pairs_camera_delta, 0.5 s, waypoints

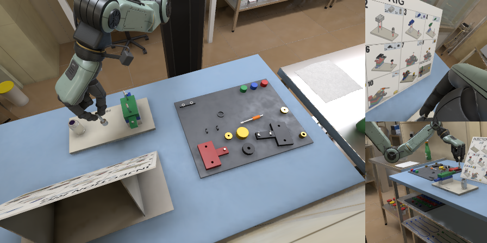R -242 -23 537, 5 53 85, -75 57 -32, 0, tips 20 45 148, 22 68 150, 8 53 78, -13 51 69. Base. Camera 600, -4 -53 -85

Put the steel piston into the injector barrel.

position x=-122 y=-12 z=+29 rotation rx=-0.1 ry=-0.2 rz=+0.3 grip=+1 thumb thumb_x=+1 thumb_y=+6 thumb_z=-2 index index_x=+1 index_y=-7 index_z=-2 middle middle_x=+0 middle_y=-1 middle_z=+0 ring ring_x=+0 ring_y=+0 ring_z=+0 | base forward=+0 left=+0 turn_left=+0.0
